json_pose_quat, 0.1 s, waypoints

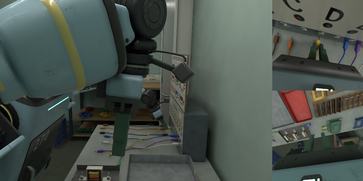R 398 -347 354, -12 1 -99, -1 -100 -1, 25. L 577 485 62, 51 -1 -86, 0 -100 1, 11. Base. Camera 433 -666 508, -3 98 -19, 100 3 0
{"right": {"position": [0.398, -0.347, 0.354], "rotation": [0.004, -0.998, 0.005, 0.059], "gripper": 0.025}, "left": {"position": [0.577, 0.485, 0.062], "rotation": [0.004, 0.965, 0.002, 0.263], "gripper": 0.011}, "base": [0.000, 0.000, 0.000]}

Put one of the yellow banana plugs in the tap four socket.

{"right": {"rotation": [0.003, -0.998, 0.005, 0.058]}, "left": {"position": [0.584, 0.485, 0.063], "rotation": [0.001, 0.964, 0.006, 0.267], "gripper": 0.000}}
